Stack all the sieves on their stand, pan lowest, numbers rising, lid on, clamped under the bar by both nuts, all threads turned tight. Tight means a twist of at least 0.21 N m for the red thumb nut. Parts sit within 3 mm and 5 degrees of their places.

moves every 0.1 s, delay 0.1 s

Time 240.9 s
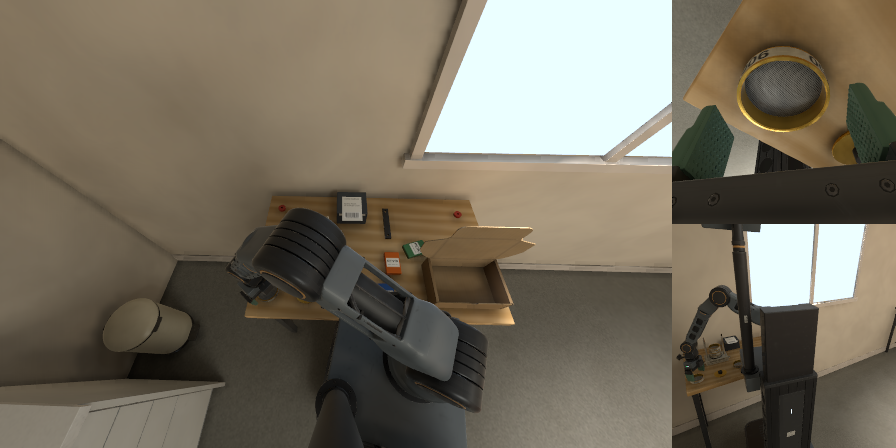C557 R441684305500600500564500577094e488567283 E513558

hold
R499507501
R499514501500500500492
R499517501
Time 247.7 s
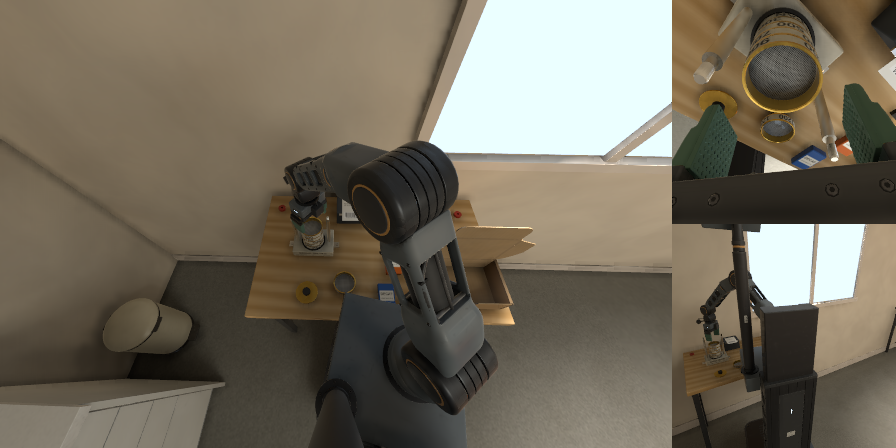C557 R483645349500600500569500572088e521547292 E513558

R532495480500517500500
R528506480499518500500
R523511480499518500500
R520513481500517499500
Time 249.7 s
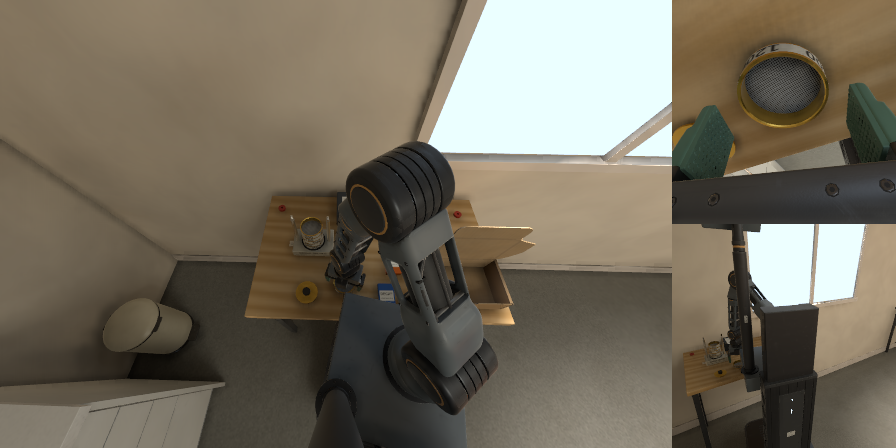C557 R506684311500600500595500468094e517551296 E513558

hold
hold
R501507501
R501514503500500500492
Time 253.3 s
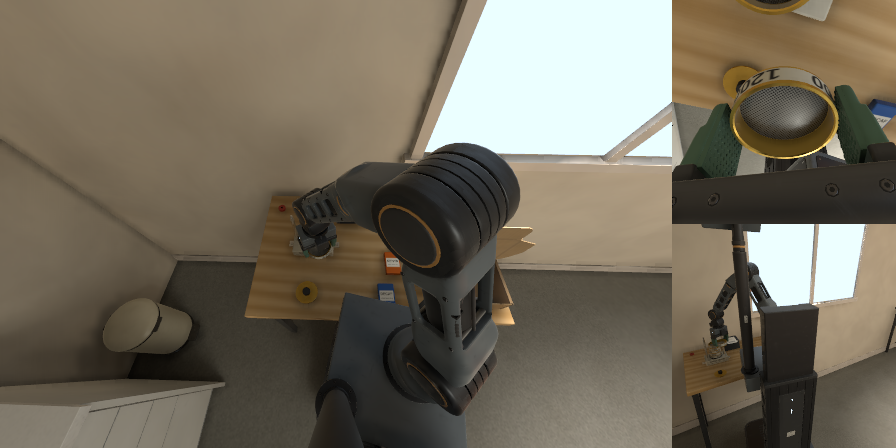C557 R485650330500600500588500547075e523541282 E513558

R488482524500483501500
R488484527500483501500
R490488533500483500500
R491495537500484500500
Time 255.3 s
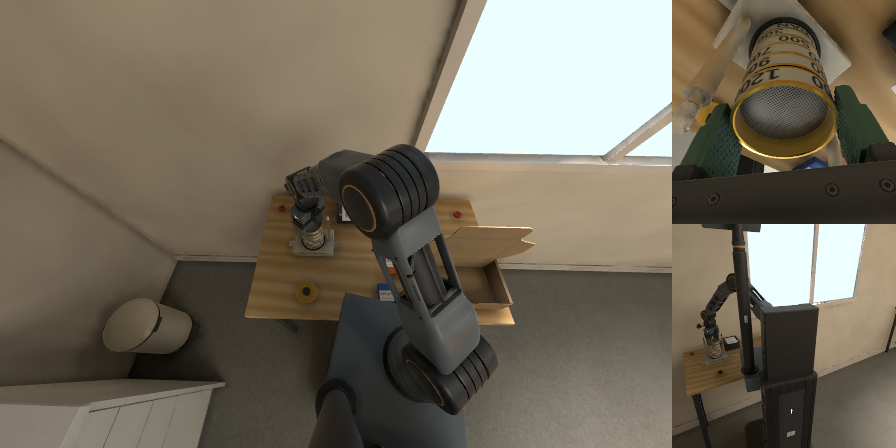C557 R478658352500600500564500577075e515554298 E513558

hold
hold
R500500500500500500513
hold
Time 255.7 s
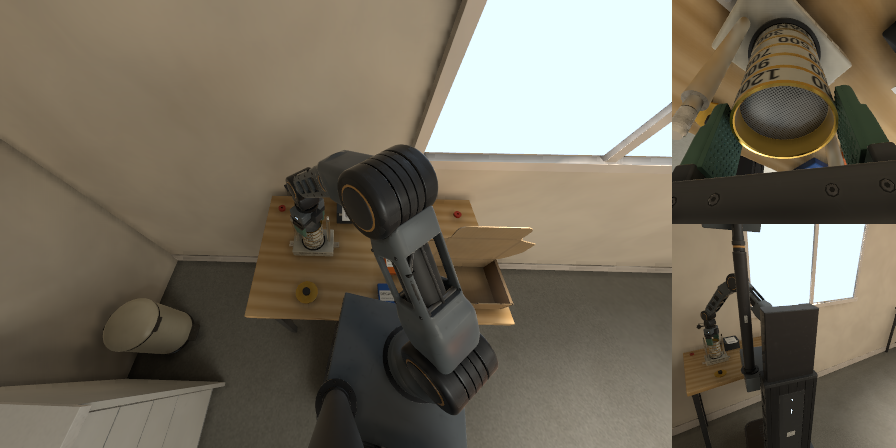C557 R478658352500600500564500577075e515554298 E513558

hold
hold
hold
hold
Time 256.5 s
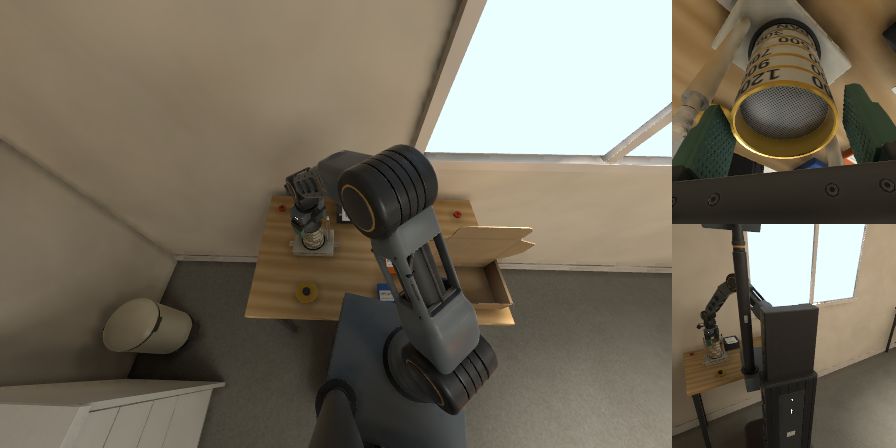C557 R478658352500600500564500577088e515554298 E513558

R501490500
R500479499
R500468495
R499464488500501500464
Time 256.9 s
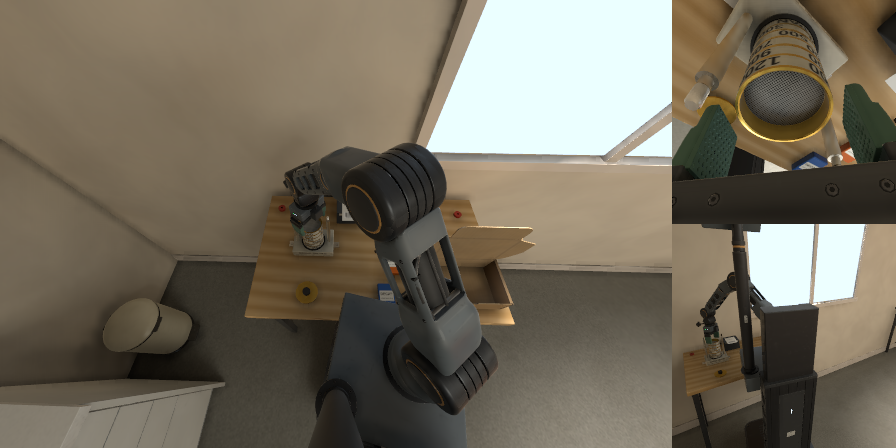C557 R478650351500600500564500577088e518550295 E513558

R498473473500504500500
R497488459500506500500
R497503454500507500500
R497514454499508500500
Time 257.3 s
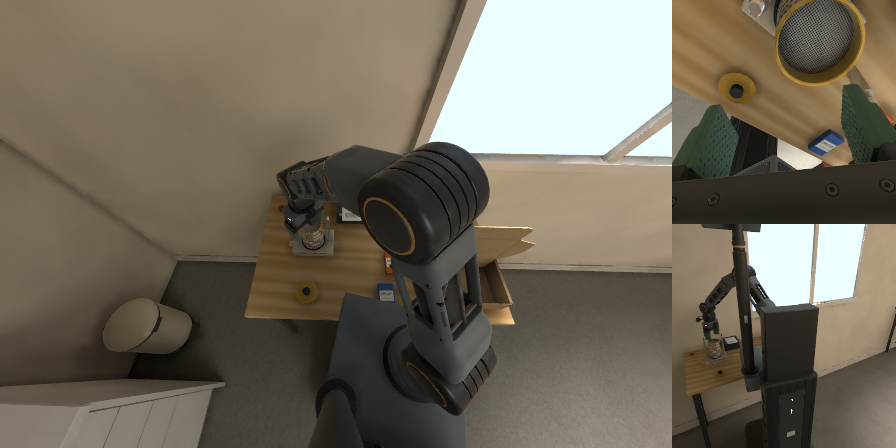C557 R477644336500600501570500571077e521542284 E513558

R497523456499509500500
R497527459500509500500
R498532462500509500500
R498535465499509500500
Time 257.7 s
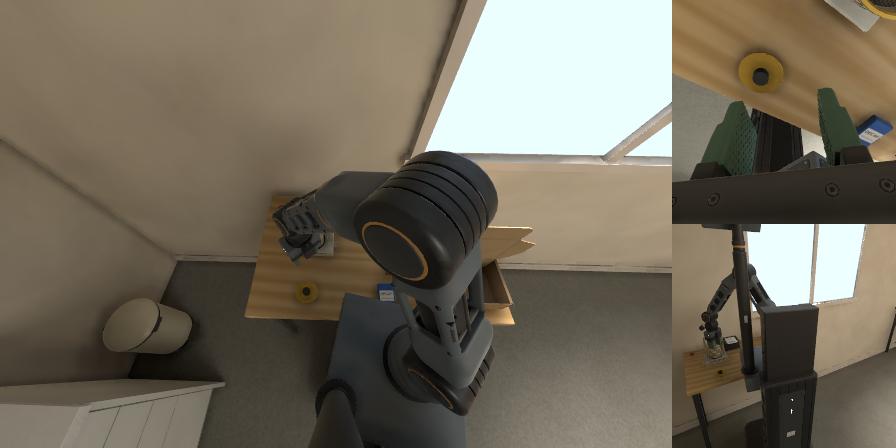C557 R475655317500600501579500561052e518542280 E513558

R498539470499509500500
R498542475500508500500
R499542481500506500500
R499540487500505500500
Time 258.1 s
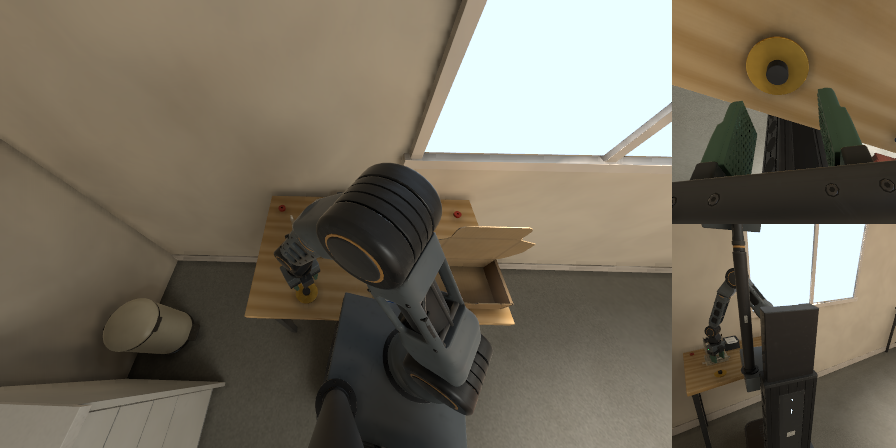C557 R475673306500600500586500551052e507549282 E513558

R500532492
R500522497
R500511499
hold
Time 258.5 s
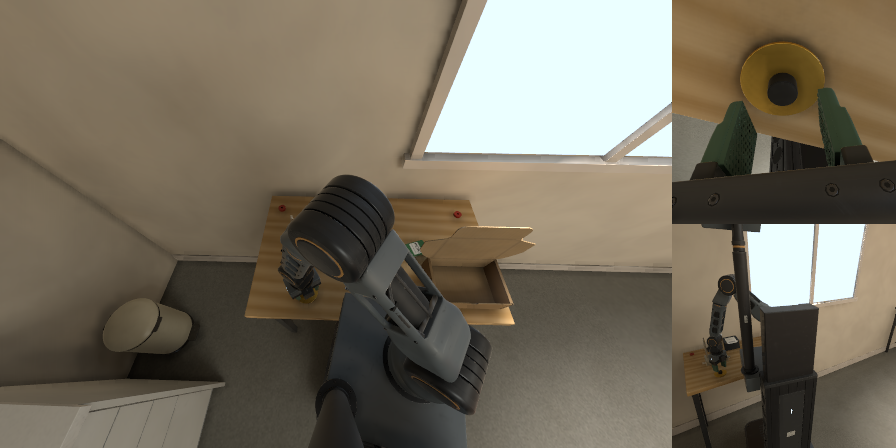C557 R475684304500600500587500549052e501555286 E513558

R500500500
hold
R500501501
R499506502
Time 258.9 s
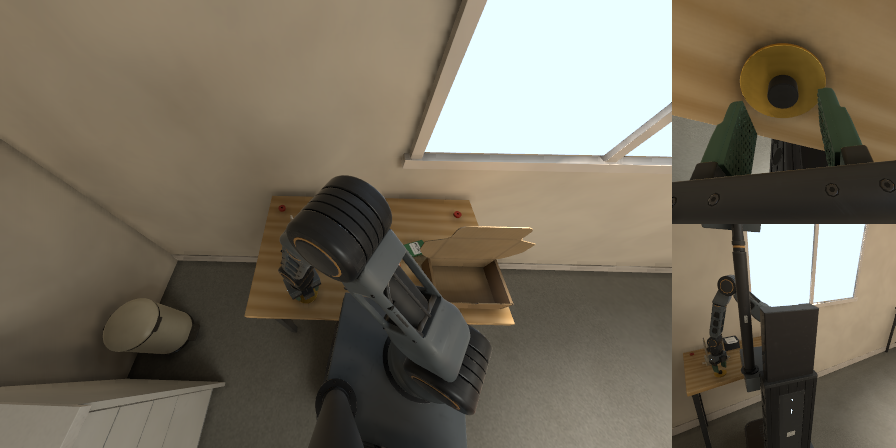C557 R474684304500600500587500549052e501555286 E513558

R498512503500501500484
R499515502
R500514501
R500508500
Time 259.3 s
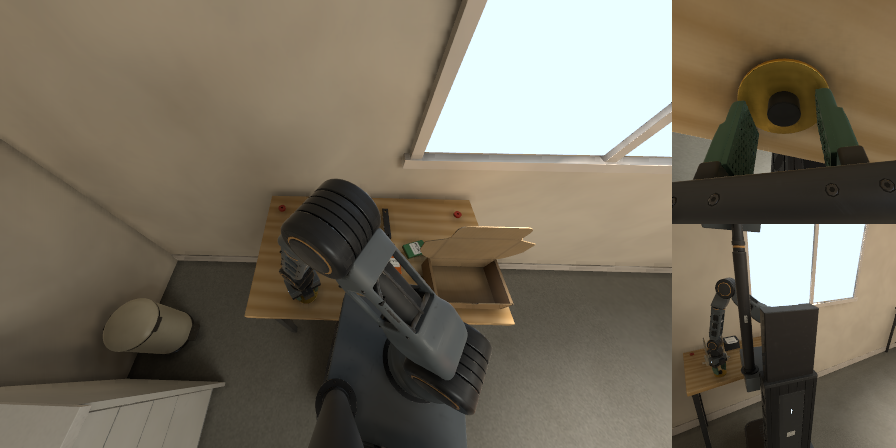C557 R474690305500600500587500548040e497560288 E513558

R500503500
hold
hold
hold
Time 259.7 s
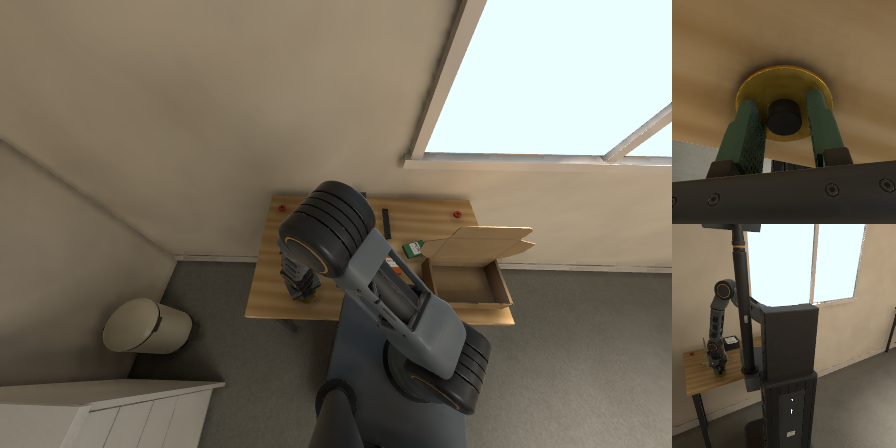C557 R474691305500600500587500548036e497561289 E513558

hold
R500500500500500500480
hold
hold
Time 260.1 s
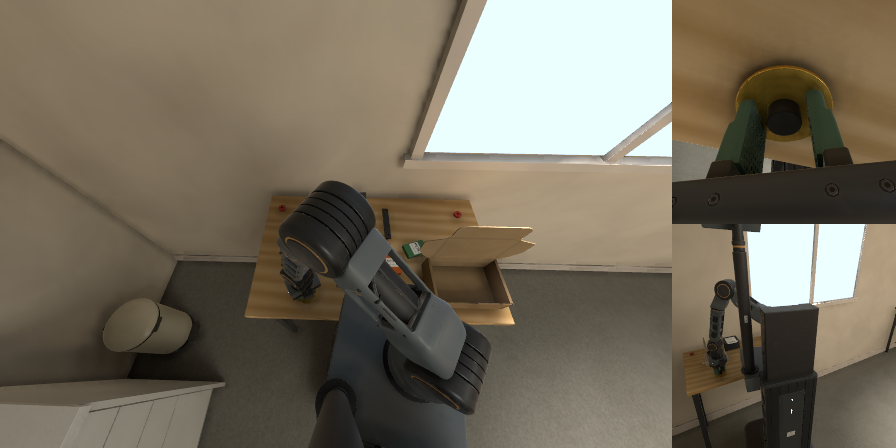C557 R474691305500600500587500548036e497561289 E513558

hold
hold
hold
hold
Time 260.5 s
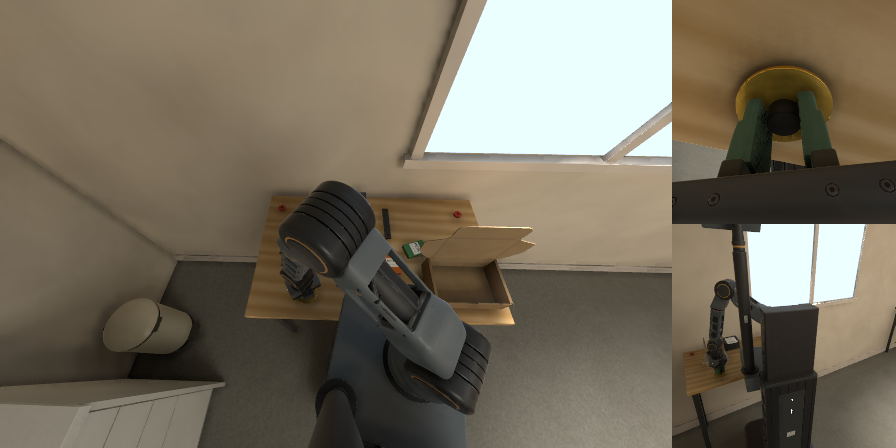C557 R474691305500600500587500548025e497561289 E513558

hold
R500490500
R500478501
R501467504500501500500
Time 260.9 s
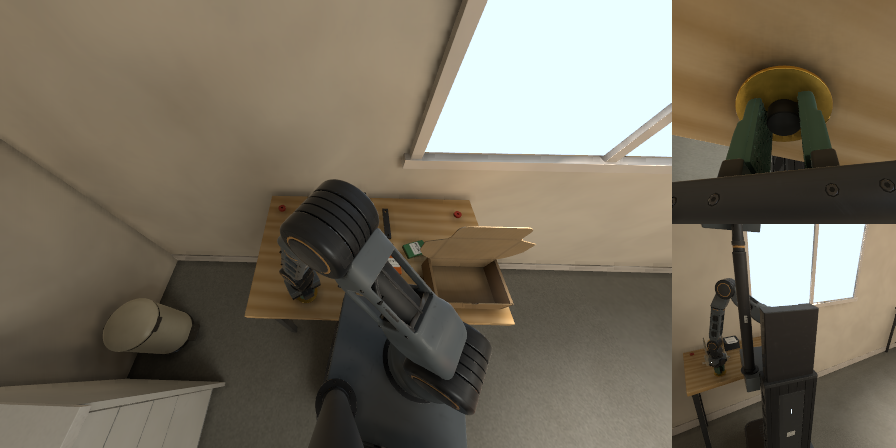C557 R474685305500600500588500548025e499557287 E513558

R501459508500503500500
R502455514500505500500
R502455520500507500500
R502458525500508500500
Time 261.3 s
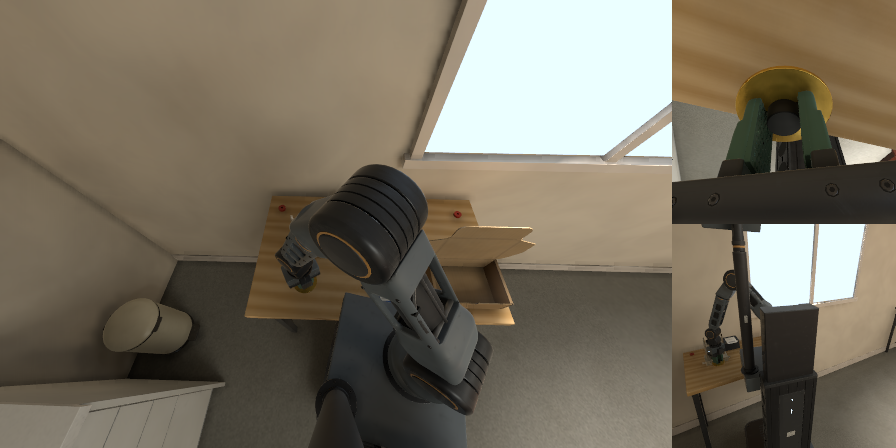C557 R474667311500600500591500542025e511546282 E513558

R502460528500509500500
R503462532500509500500
R503465535500509500500
R503469538500509500500
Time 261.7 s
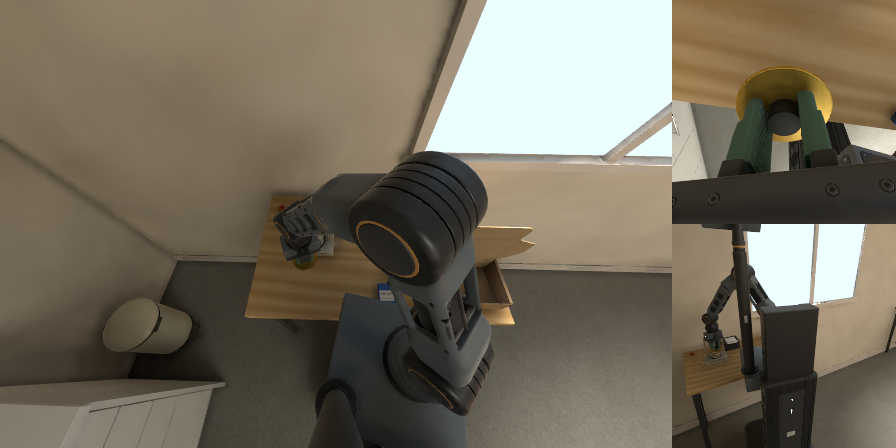C557 R476651324500600500596501529025e519542281 E513558

R503472541500509499500
R504478544500508499500
R504486545500507500500
R504503539500505500500
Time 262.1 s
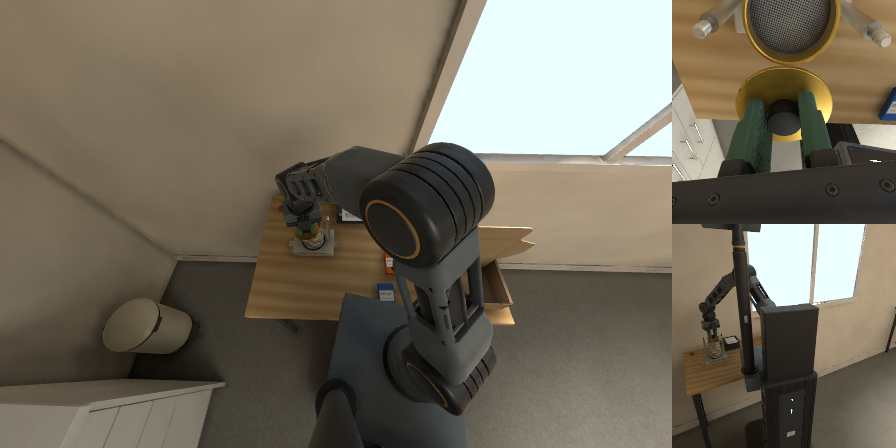C557 R477641343500600499598500517025e521544287 E513558

R503519530501503500500
R501524517501502500500
R500520506
R500511500
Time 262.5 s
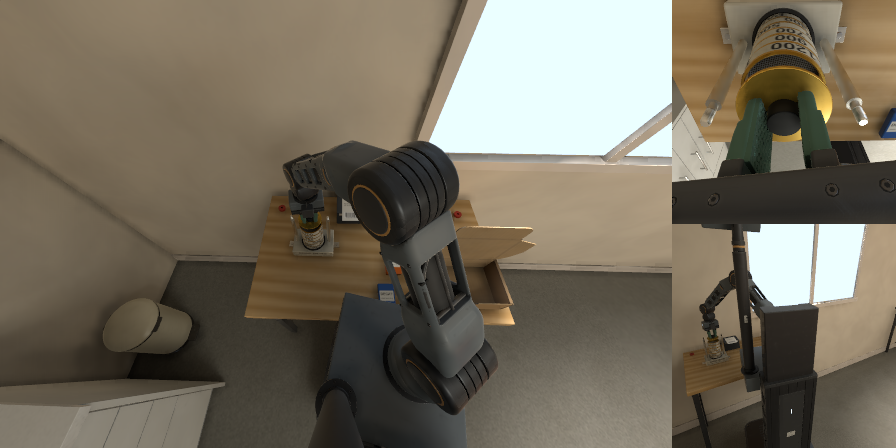C557 R478649352500600500599500514025e518550295 E513558

hold
hold
hold
R500501500
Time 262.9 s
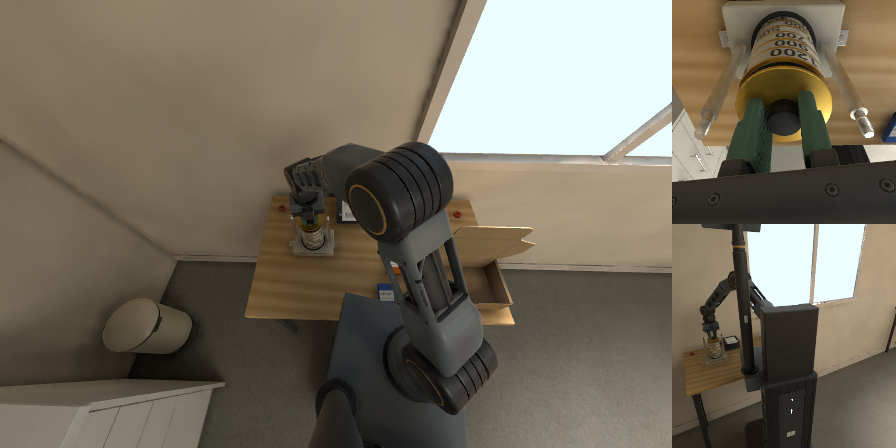C557 R478650352500600500599500514025e518550295 E513558

R500503500
R500504500
R500504499
R500504500
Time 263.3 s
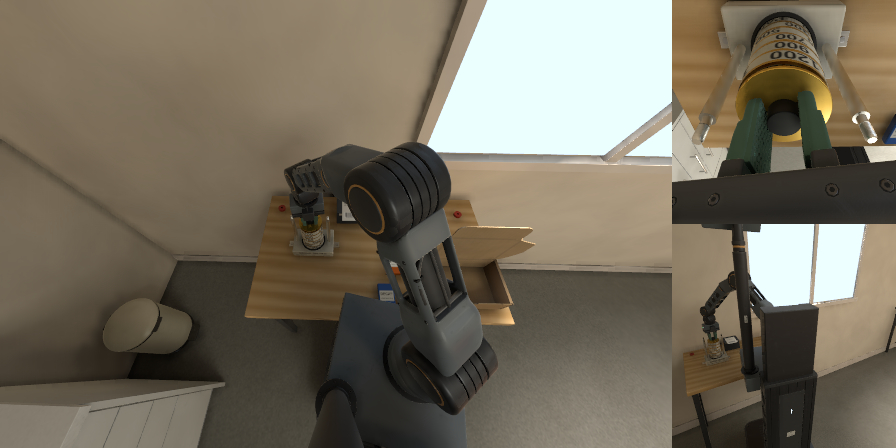C557 R478652351500600500599500514025e517551296 E513558

R500505500
R500504500
hold
hold
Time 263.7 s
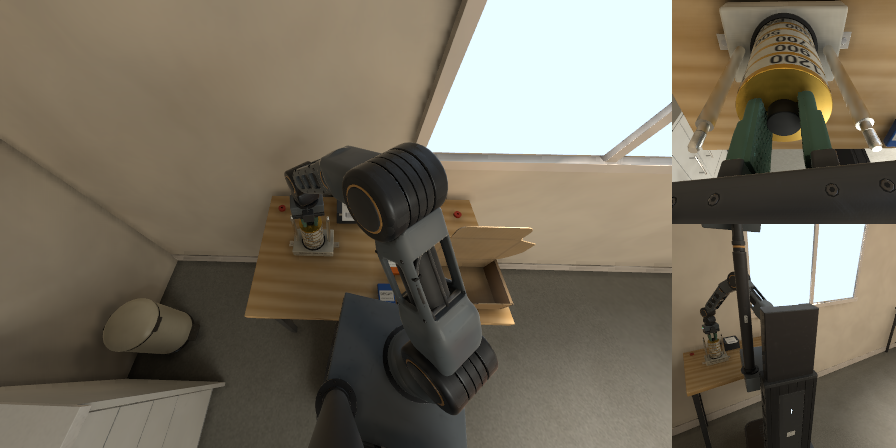C557 R478653352500600500599500514025e517552297 E513558

R500501500500500500513
hold
hold
hold
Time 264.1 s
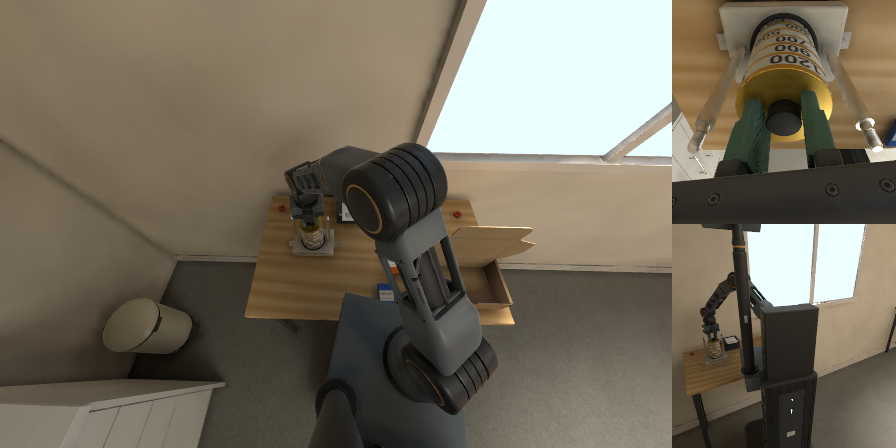C557 R478654352500600500599500514037e517552297 E513558

hold
hold
hold
hold
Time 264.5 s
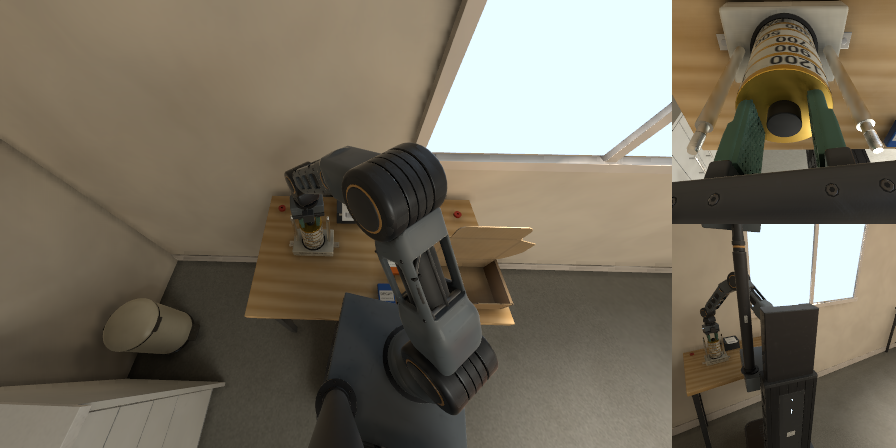C557 R478654352500600500599500514038e517552297 E513558

R501489500
R503478500
R510469502
R520466505500501500510
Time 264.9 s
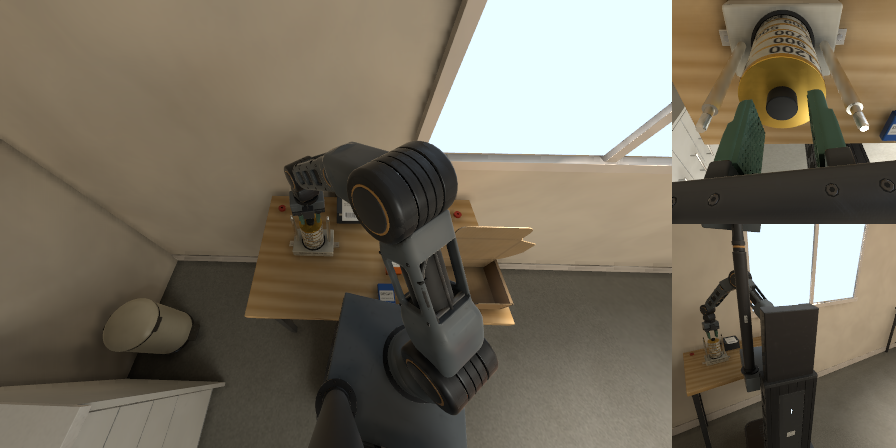C557 R481643352500600500599500514038e520548294 E513558

R533474508500502500500
R544486510500502500500
R548499512500502500500
R548507512500503500500
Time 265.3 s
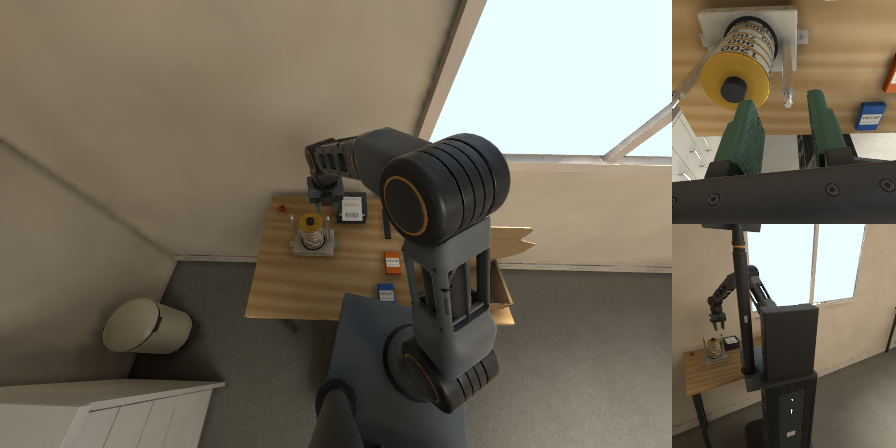C557 R497638356500600500599500511044e529544291 E513558

R547514511500503500500
R547518511500503499500
R546522511500503499500
R544524511500503500500
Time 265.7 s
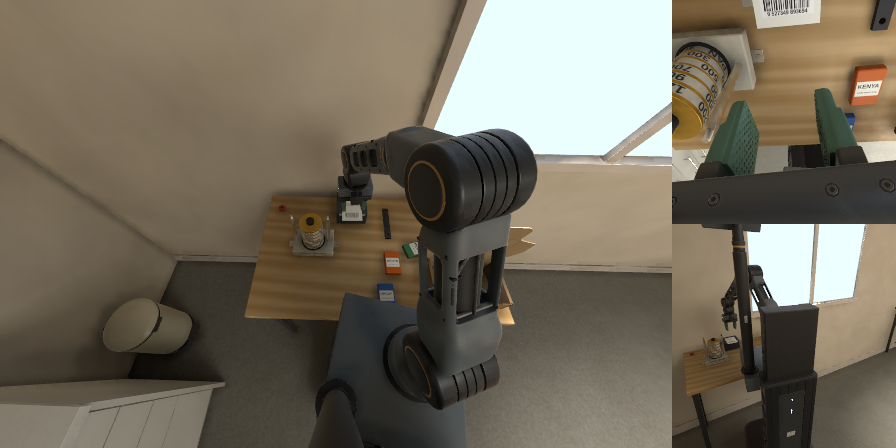C557 R518646361500600500600500506048e535545296 E513558

R542527510500503500500
R540530510500503499500
R538532509500503499500
R536534509500503500500
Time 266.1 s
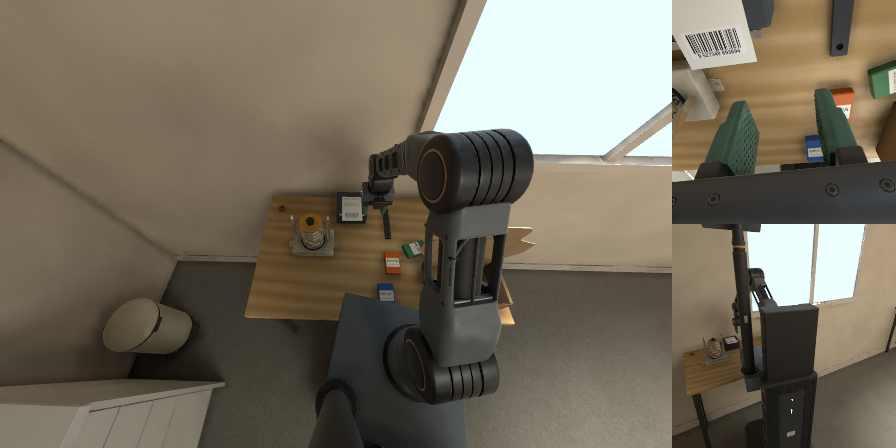C557 R536659365500600500600500502048e542550304 E513558

R533537508501503500500
R529540508501503500500
R523541506
R518540504500501499500
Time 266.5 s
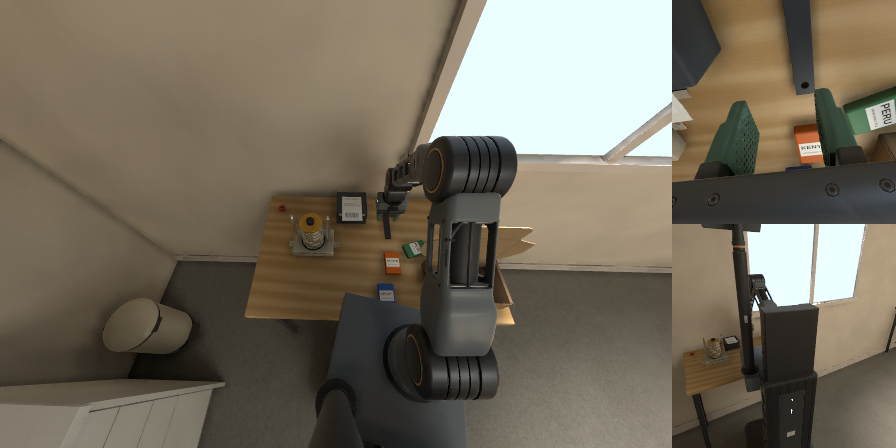C557 R548676369499600500600501498048e548560314 E513558

R510533502500501499500
R504523501
R501512500
hold
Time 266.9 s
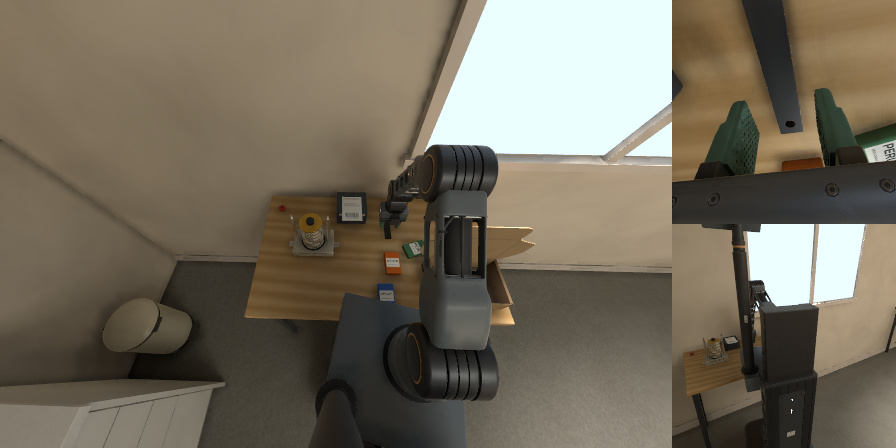C557 R551687369500600500600500497048e549568320 E513558

hold
R500499500
hold
hold
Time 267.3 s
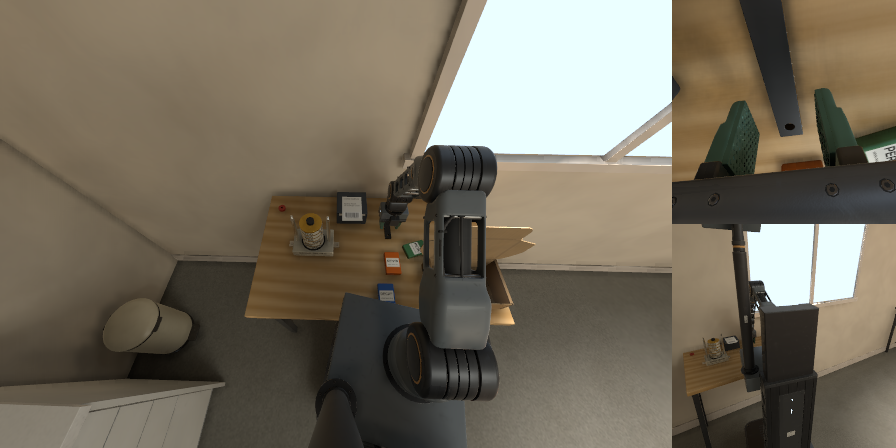C557 R551687369500600500600500497048e549568320 E513558

R500505506
R500511511500501500486
R500516508
R500515502
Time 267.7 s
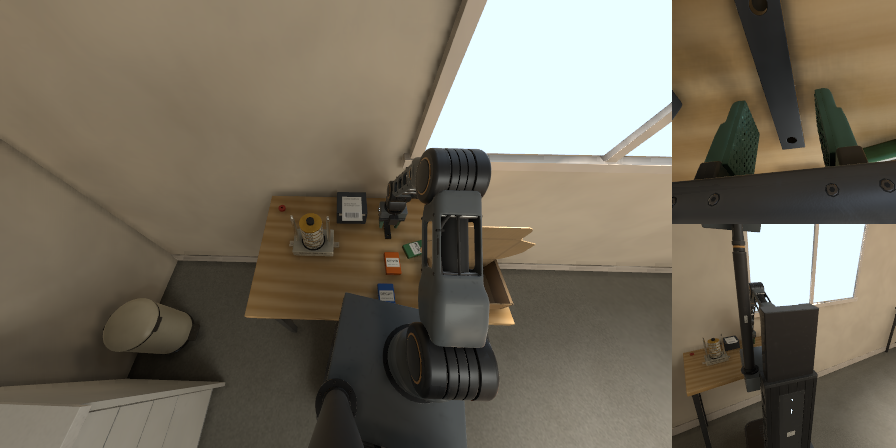C557 R551692372500600500600500496045e549572322 E513558

R500509500
hold
hold
hold
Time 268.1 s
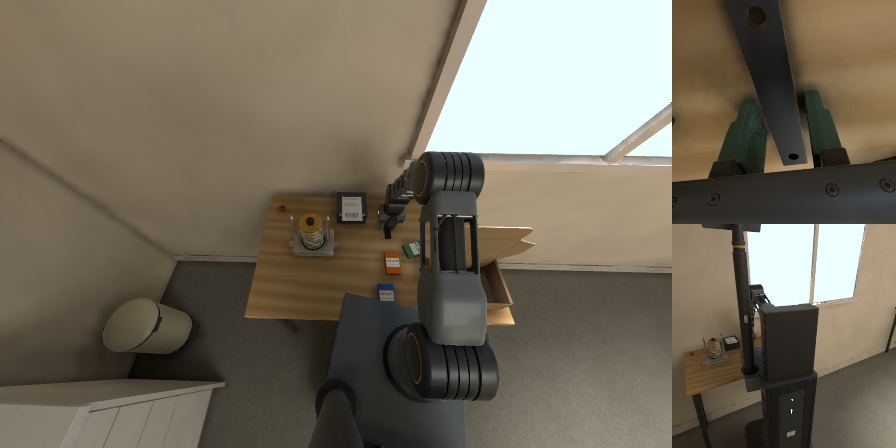C557 R551693372500600500600500496034e549574323 E513558

hold
hold
R500500500500500500480
hold
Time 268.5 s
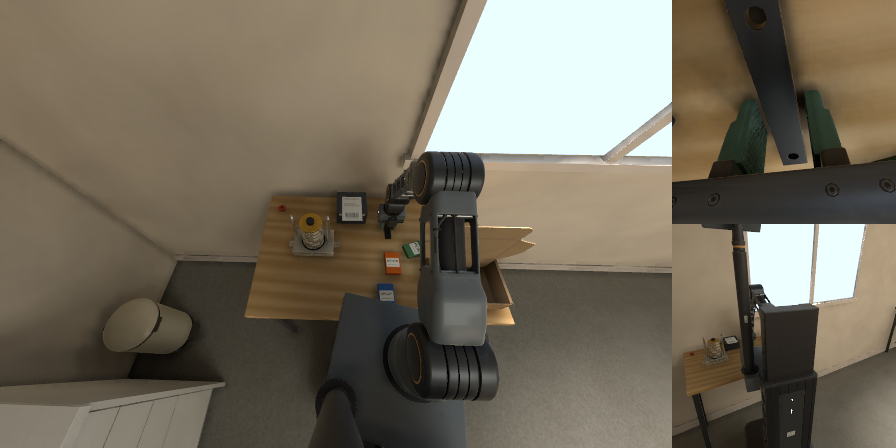C557 R551693372500600500600500496034e549574323 E513558

hold
hold
hold
hold
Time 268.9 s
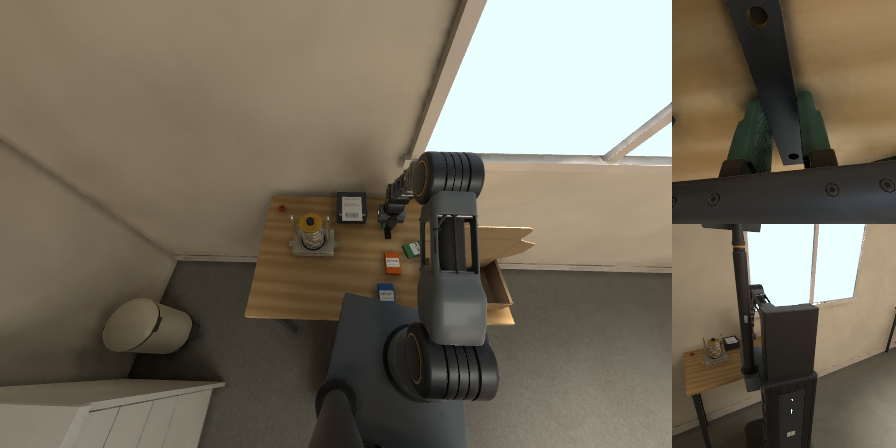C557 R551693372500600500600500496023e549574323 E513558

hold
hold
R499489500
R498477500
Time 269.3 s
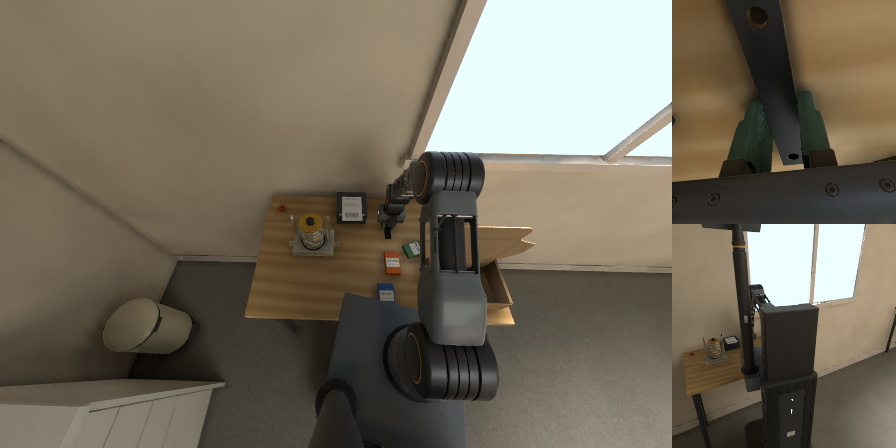C557 R551690372500600500600500496023e549573322 E513558

R492465500500505500500
R485458500500511500500
R479458501500515500500
R475463501500517500500
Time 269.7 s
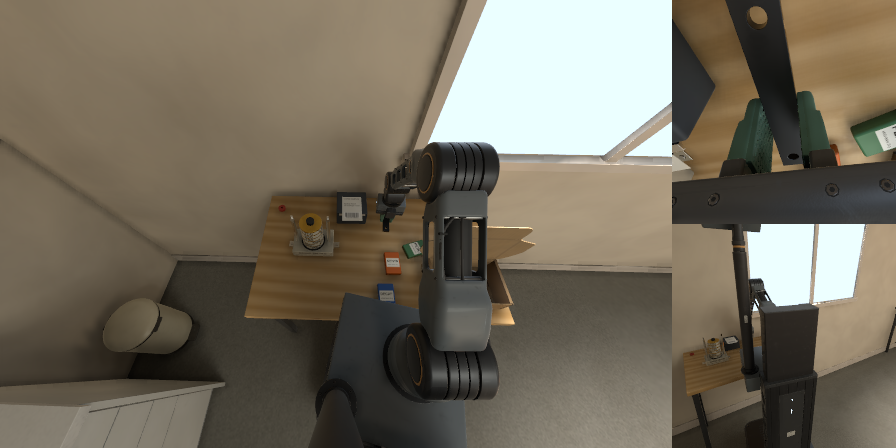C557 R545675373500600501598500482023e546562316 E513558

R474469501499518500500
R474472500499517500500
R475475499500517500500
R475477499500518500500
